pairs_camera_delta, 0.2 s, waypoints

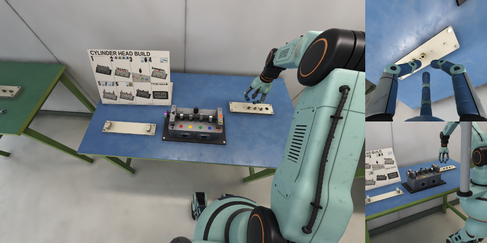R 381 -122 800, 0 50 87, -37 -80 46, 23, tips 0 -20 146, 17 10 146, -17 10 146. Base. Camera 736, 0 -49 -87

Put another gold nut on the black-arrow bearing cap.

position x=+26 y=+5 z=-1 rotation rx=+0.0 ry=-11.5 rz=-20.0 grip=+1 thumb thumb_x=+0 thumb_y=+0 thumb_z=+0 index index_x=+0 index_y=+0 index_z=+0 middle middle_x=+0 middle_y=+1 middle_z=+0
